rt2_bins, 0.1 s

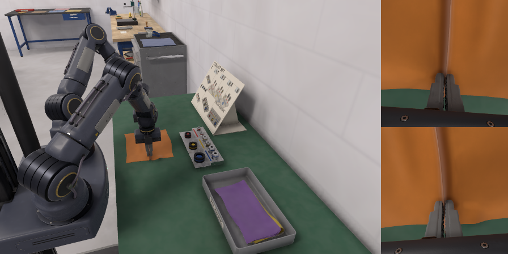R 362 186 877, 0 0 -100, 100 -9 0, 3. L 377 375 879, 0 0 -100, -100 9 0, 2. Base. Camera 258 -803 1596, 25 82 -51, 96 -29 0

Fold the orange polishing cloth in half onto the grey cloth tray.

0 128 128 139 128 128 128 243 128 128 139 128 128 128 252 128 128 128
